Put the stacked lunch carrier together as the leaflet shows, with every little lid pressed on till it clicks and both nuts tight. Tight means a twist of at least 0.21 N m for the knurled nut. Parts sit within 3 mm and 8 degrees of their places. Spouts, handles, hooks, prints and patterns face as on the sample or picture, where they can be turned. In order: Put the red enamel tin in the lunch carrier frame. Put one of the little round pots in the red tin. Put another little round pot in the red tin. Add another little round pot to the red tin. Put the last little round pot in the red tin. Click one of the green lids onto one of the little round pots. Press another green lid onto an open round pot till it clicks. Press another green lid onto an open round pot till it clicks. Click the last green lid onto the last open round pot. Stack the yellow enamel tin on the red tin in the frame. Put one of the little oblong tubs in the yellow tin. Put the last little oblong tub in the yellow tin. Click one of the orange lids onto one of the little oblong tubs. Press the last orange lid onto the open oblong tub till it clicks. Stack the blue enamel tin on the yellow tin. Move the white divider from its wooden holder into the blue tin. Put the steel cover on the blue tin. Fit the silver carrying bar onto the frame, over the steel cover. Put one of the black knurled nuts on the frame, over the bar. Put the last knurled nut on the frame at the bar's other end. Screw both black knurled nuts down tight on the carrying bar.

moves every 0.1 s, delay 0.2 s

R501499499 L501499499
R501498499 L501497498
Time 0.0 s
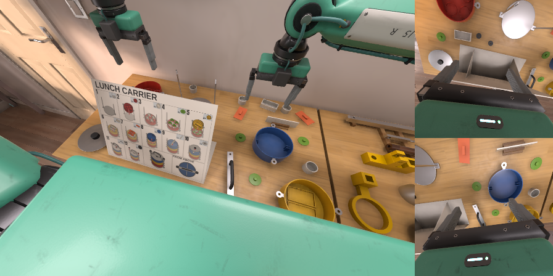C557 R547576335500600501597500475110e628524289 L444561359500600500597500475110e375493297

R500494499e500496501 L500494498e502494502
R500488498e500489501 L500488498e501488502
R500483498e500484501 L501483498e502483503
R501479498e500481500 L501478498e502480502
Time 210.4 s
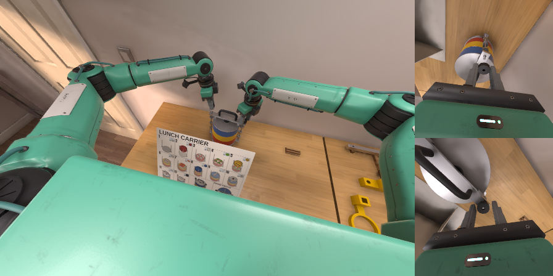C557 R547637364500600501581500559036e616563304 L507626380521598497512500599026e409569345

L500504499
L500504499
L500504499
L500505499
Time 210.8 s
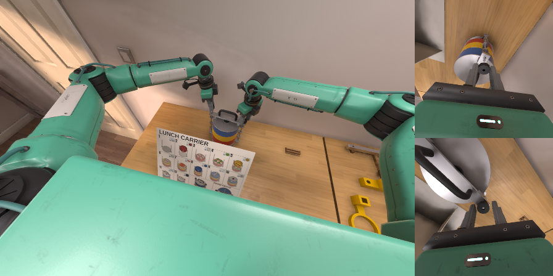C557 R547637364500600501581499559036e616563304 L507628380521598497512500599026e409570345

L500505499
L500504499
L500504499
L500504498
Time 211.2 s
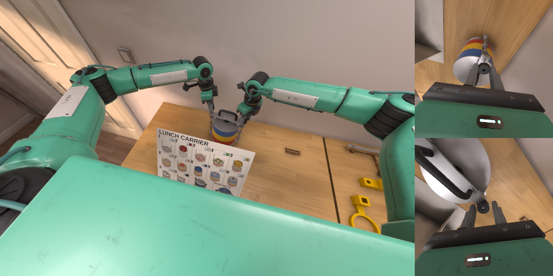C557 R547637364500600501580499559036e616563304 L507631380521598497512500599026e409572345

L500504498
L500504499
L501504499
R500499499 L501506499
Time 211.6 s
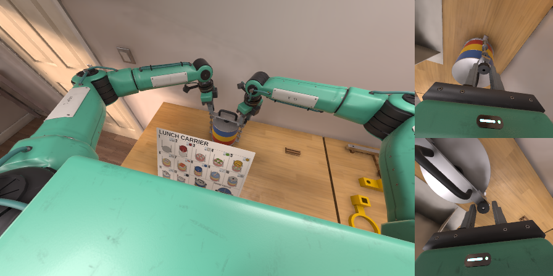C557 R547637364500600501580500559036e616563304 L506633380521598497512500599026e409573345

L500508499
L500500499
hold
hold
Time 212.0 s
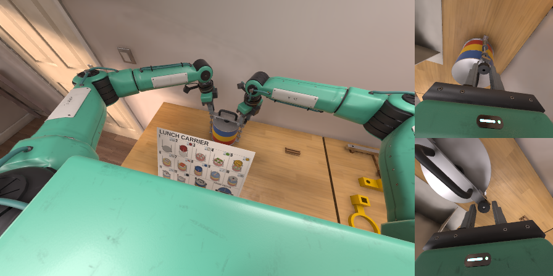C557 R547636365500600501580499559036e616563304 L507634381521598497512500599026e410573345

hold
hold
hold
hold
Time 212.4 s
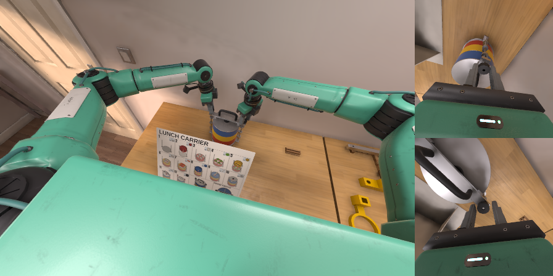C557 R547636364500600501580500559036e616563304 L506633380521598497512500599026e409573345

L501501499
L501503499
L500504499
L500504499
L500504499
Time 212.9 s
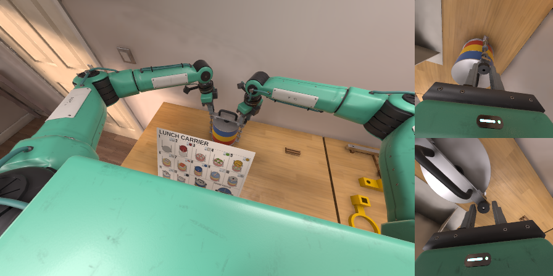C557 R547636364500600501581499559036e616563304 L507634381521598497512500599026e410573345

L500503499
hold
hold
L500499499501500506510
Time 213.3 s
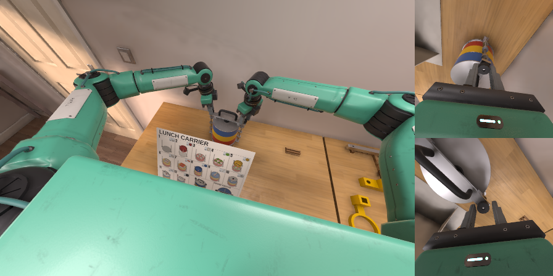C557 R547637364500600501581499559036e616563304 L506636380521598497512500599026e410574345

R501499499500500500485 L500500499502500511500
L500500499502500514500
R501499499 L499499499502500513500
L500498499501500509500
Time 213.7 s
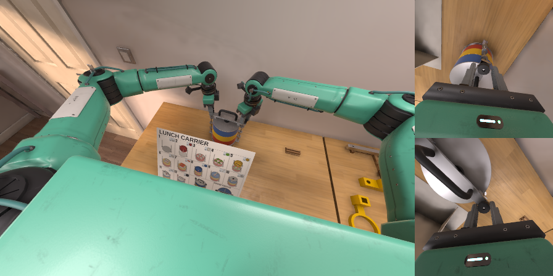C557 R547637364500600500580500559027e616563304 L506636380510599499512500599036e413573346

R501499499500500500494
L499499499
hold
hold
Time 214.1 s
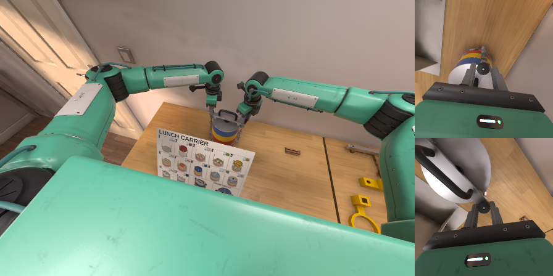C557 R547637364500600500580500559027e616563304 L506636381500600500512500599036e419571348

hold
L501499498500500500485
hold
hold
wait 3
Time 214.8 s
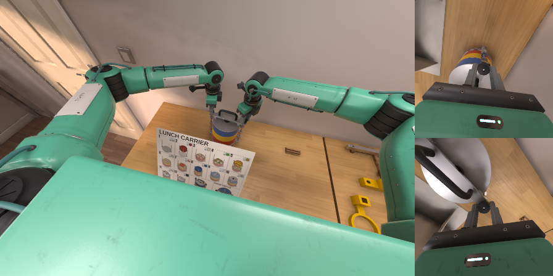C557 R547637364500600500580500559027e616563304 L506636380500600500512500599027e419571348

R501499499500500500510 L501499499500512500500
R501500499500500500509 L501499499500533500494e503497501
L500499499500536500500
L500499499500521500500
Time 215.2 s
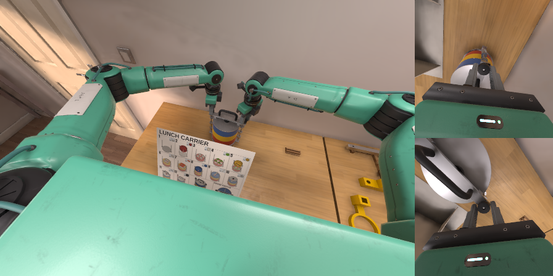C557 R547637364500600500580500559037e616563304 L506636380500600500525500597027e419571348

hold
hold
hold
hold
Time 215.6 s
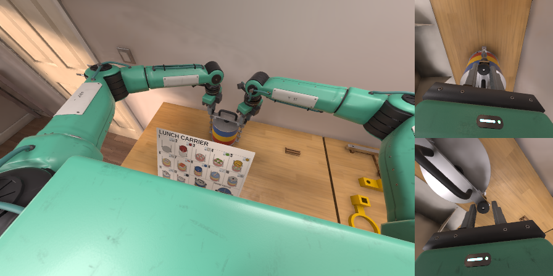C557 R547637364500600500580500559036e616563304 L506636380500600500550500587027e419570348

hold
hold
R499499498
hold
R499499499
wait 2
R500499499500500500486 L501499499500522500500e503497501
R500499499500504500500 L500499499500544499500
